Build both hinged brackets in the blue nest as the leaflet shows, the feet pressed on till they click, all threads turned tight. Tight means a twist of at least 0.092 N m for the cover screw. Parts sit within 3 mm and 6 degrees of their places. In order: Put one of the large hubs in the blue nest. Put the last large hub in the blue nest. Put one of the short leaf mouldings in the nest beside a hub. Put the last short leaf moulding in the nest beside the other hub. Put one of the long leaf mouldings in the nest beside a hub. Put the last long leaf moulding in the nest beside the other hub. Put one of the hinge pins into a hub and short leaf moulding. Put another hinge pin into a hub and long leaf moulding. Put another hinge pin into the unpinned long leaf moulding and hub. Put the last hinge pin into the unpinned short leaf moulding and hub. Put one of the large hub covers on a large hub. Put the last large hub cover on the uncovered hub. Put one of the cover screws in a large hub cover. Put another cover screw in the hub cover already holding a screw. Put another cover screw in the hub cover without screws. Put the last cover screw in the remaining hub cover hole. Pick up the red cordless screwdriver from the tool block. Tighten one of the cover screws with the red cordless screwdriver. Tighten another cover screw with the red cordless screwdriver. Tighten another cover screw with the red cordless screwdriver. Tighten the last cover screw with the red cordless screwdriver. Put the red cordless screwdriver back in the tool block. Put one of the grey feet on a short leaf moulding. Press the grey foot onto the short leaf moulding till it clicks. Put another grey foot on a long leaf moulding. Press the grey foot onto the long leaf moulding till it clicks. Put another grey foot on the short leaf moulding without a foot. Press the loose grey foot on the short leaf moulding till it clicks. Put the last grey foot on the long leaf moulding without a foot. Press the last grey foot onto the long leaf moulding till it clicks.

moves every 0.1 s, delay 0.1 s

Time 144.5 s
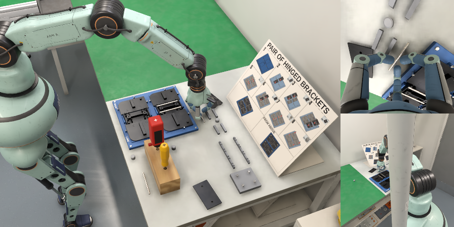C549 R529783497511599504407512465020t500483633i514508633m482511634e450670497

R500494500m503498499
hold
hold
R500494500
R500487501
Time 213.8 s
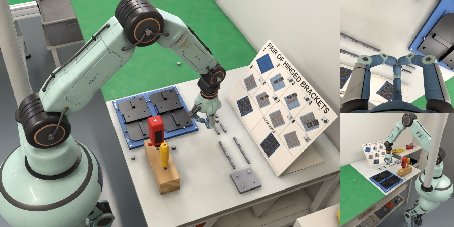C549 R530767473500600499469501595006t500489632i509505632m490505632e479639446

R463500550500484501500
R467501545500485501500
R471502541501487500500
R475504535501493500500
R480507528
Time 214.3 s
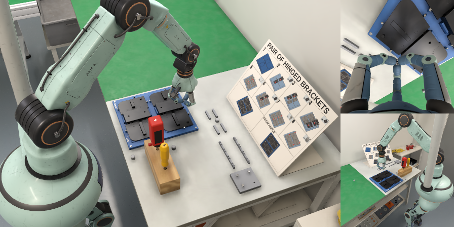C549 R511767499500600499444501583006t500489632i510505632m490505632e470638460

R488510516
R496511506
R500508501
hold
hold
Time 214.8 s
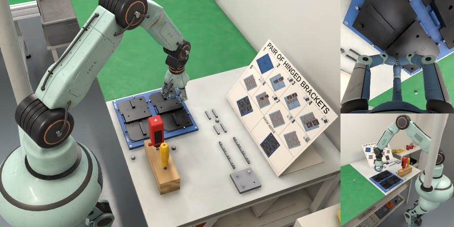C549 R506772507500600500443500582006t500489632i510505632m490505632e468642466

hold
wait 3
R500506499499499501500
R500512499497499501500
R500512500
R499509500i498500499
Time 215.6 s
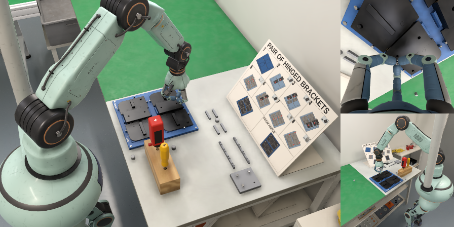C549 R506775506499600497442502582006t500489632i510505632m490505632e470645467

R499508500
R500507500
hold
R500501500
hold
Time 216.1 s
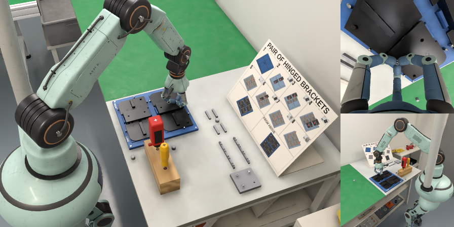C549 R506778506499600497442502582006t500489632i509505632m490505632e470646468

hold
R500501500i499499499
Rt500501500i499500500m501500500
Rt500499500i501501500m499501500
Rt500497500i503502500m497501500
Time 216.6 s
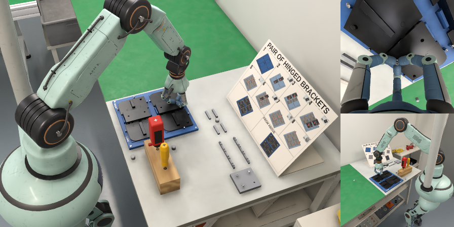C549 R506779506499600497442502582006t500489632i509505632m490505632e470647468

Rm498501500
Ri502501500
hold
Ri501500500m499501500
Rt500499500
hold
R500499500t500499501i501500501
R500493500
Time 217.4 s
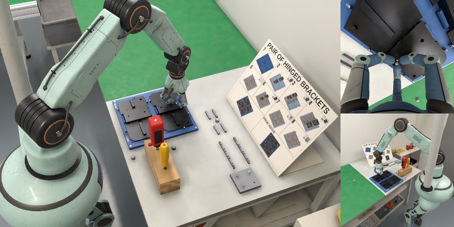C549 R506778506499600497442502582014t500485632i513507632m487507632e470646468

R501485499
R502476497
R505472492499501501500
R516478479500503501500
R528486465500506500500
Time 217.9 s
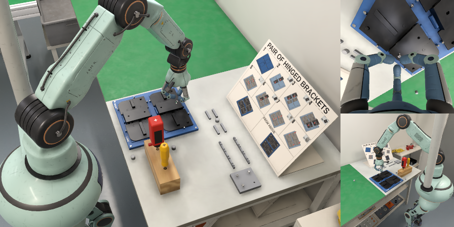C549 R509767502499600497444501583014t500485633i513507633m487507632e469639462

R535494455500509500500
R540498449500511500500
R541501446500511499500
R542500446500511499500
R543500445500511499500
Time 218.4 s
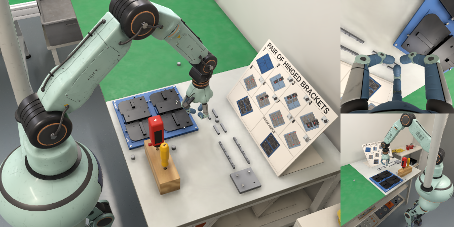C549 R530766475499600499461501592014t500485633i513507633m487507632e479639447

R542500446500510499500
R543500445500510499500
R542500446500510499500
R542501446500512499500
R540502448500514500500
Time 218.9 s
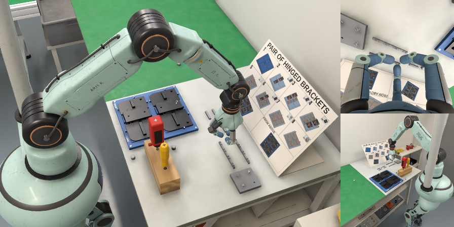C549 R553766445499600500480500598014t500485633i513507633m487507632e489645431

R536504454500511500500
R530507462500507499500
R522515471
R515521481
R508521491
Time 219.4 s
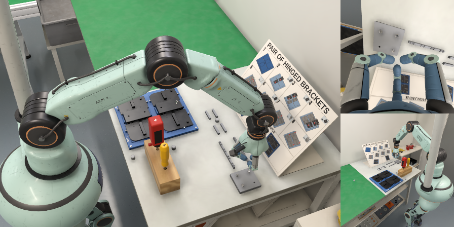C549 R567772426499600501491499600014t500485633i513507633m487507632e498657421

R503516497
R500509500
hold
hold
R500500500
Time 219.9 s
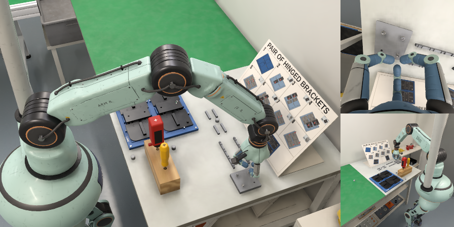C549 R568776425500600500491500600014t500485633i513507633m487507632e499660421

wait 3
R500506500t500498500i502502500m498501501
R500512500
R500514500
R500512501500501500500m499501500
R500511501
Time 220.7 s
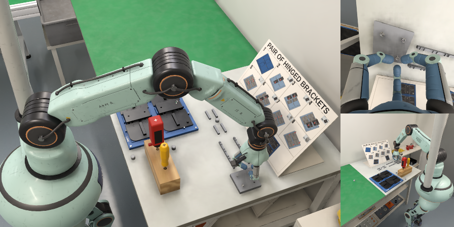C549 R568781425500600500491500600018t500483633i515509633m485508633e501663421

R500509500
hold
R500501500
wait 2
Rt500505500i496497500m504497500
hold
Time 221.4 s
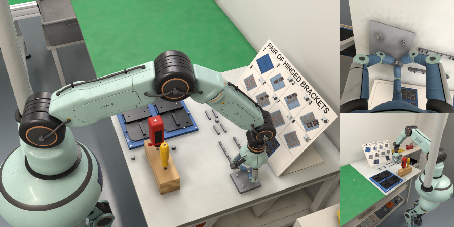C549 R568784426500600500492500600018t500483633i515509633m485509632e501665421

Rt500505500i496497500
Rt500504500i496498500m504498500
Rt500504500i496498500m504498500
Rt500502500i498499500m504498500
Rt500501499i498499498m502499498
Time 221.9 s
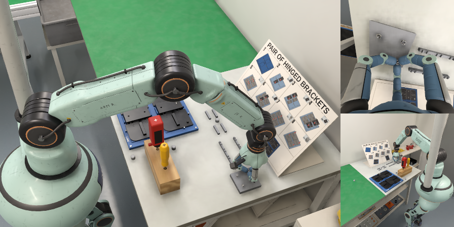C549 R568784426500600500492500600006t500490633i510506633m490505633e501665421

Ri497499497
hold
Ri498499499
hold
hold
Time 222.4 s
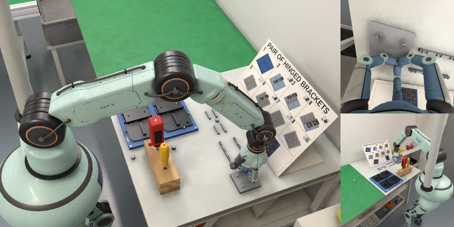C549 R568784426500600500492500600006t500490632i510505632m490505632e501665421

R500496500
R500491500
R500486500
R499484500
R498476502
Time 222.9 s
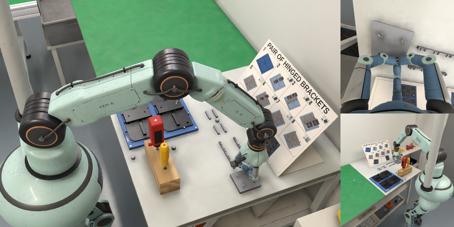C549 R568780426500600500492500600006t500490632i510505632m490505632e500661421

R494469506500499500500
R482472517500496500500
R469482529500493501500
R460491540500488501500
R454497544500484500500
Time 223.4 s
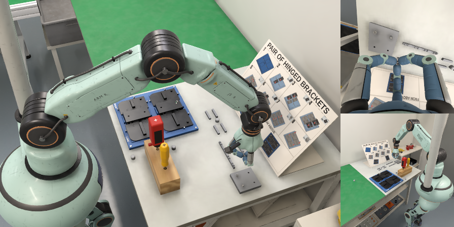C549 R558767435500600500485500599006t500490632i510505632m490505632e491646427

R450500547500483500500
R450500548500485501500
R450500548500485501500
R450500548501485501500
R449500549501485501500
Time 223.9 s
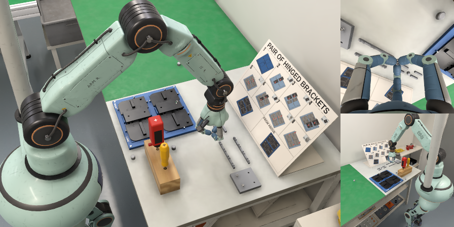C549 R531767461500600500456500590006t500490632i510505632m490505632e479636442

R450500548500485500500
R451500548500484500500
R451500547500484501500
R455501544501483501500
R461502538501484501500
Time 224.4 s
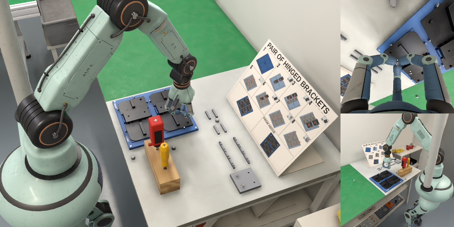C549 R504767487500600499432501573006t500490632i510505632m490505632e466632456

R467504532501490501500
R471506527
R482510517
R493512507500500500500
R500509501
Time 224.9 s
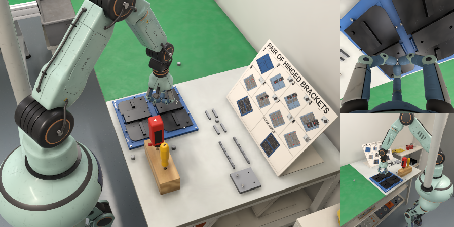C549 R490771501500600500423500564006t500490632i510505632m490505632e462634464

hold
hold
hold
hold
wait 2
R500506500499500501500
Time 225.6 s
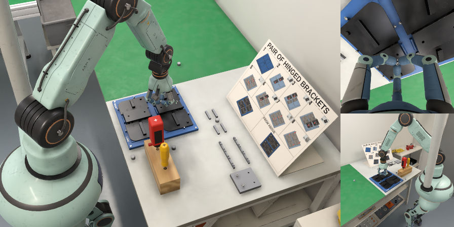C549 R490772501500600500423500564006t500490632i510505632m490505632e462635464

R500511500498501503500
R500512500
R500509500
R500508500
R500506500
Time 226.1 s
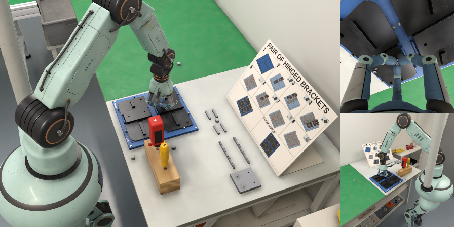C549 R490777501497600498424499565006t500490632i510505632m490505632e465639467

R500504500
hold
R500500500
hold
Rm501499500
